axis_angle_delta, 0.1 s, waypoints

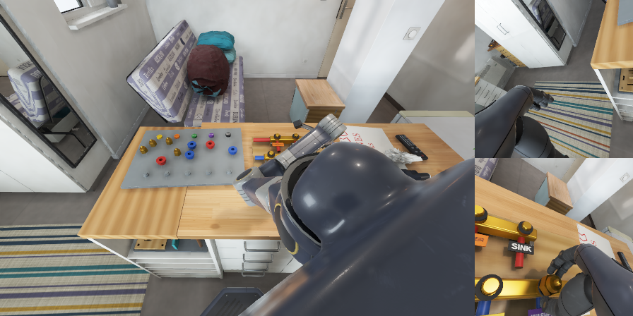R 244 -675 987, -1 1 -100, 29 -96 -1, 35, tips 15 22 124, 24 72 125, 6 72 126, -10 41 58, -22 41 52. L 422 330 1065, 0 0 -100, -100 0 0, 96, tips 15 12 123, 21 -106 124, 4 -106 125, -13 -107 122, -28 -104 102. Base. Head -45 48. Camera 89 -55 1550, 47 -47 -74, -71 -71 0

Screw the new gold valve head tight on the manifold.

right position: 0.0 -0.1 0.0; rotation: 0.00 -0.04 1.00 15.2; gripper: 3.5; thumb: 0.0 0.0 0.0; index: 0.0 0.0 0.0; middle: 0.0 0.1 0.0; ring: 0.0 0.0 0.2; little: 0.0 -0.1 0.2
left position: 0.0 0.0 0.0; rotation: 0.19 -0.98 0.02 0.1
base: 0.0 0.0 0.0
head: 0.7 -0.2
